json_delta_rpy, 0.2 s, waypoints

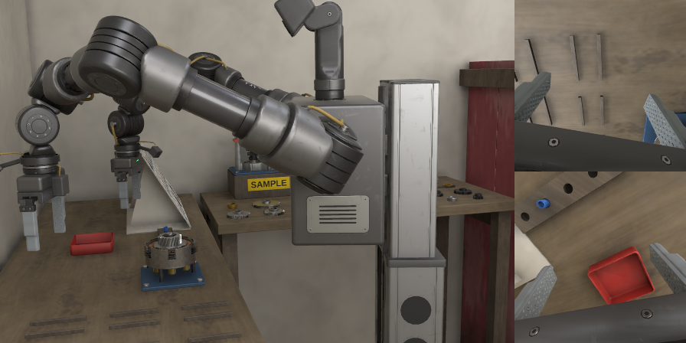R 576 -280 953, 0 0 -100, 0 100 0, 110. L 592 222 996, 0 0 -100, 0 -100 0, 110. Base. Camera 113 1276 1293, 7 -98 -17, -100 -7 -3

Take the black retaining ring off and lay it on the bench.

{"right": {"position": {"x": 0.7, "y": -0.1, "z": -0.6}}, "left": {"position": {"x": 0.7, "y": -0.2, "z": -0.6}}, "base": {"forward": 0.1, "left": 0.0, "turn_left": 0.0}}
